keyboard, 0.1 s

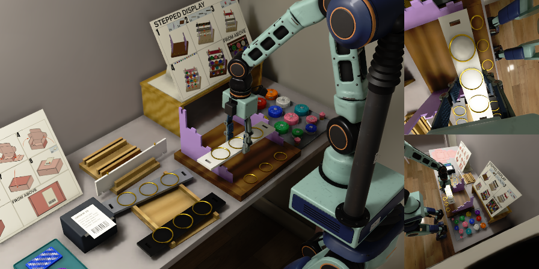R 104 1065 1354, -1 100 -2, 69 -1 -72, 60. Base. Camera 1206, -1 61 79, 100 1 0

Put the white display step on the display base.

> d14 f8 w10 q1 x10
